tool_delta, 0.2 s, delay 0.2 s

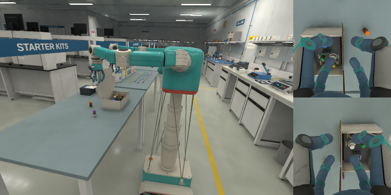R -294 280 1371, 0 100 -1, 57 -1 -82, 44, tips 0 -29 123, 29 0 123, 0 29 123, -28 0 123. L -351 284 1046, 0 100 0, -82 -1 -57, 43, tips 0 28 123, 28 0 123, 0 -28 123, -28 0 123. Base. Camera 538, 2 36 93, 100 -4 0

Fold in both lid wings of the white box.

R498497532500500499499t500500500i500500500m500500500r500500500 L502496533500500498501t500500500i501500501m500500500r499500501 B500500500
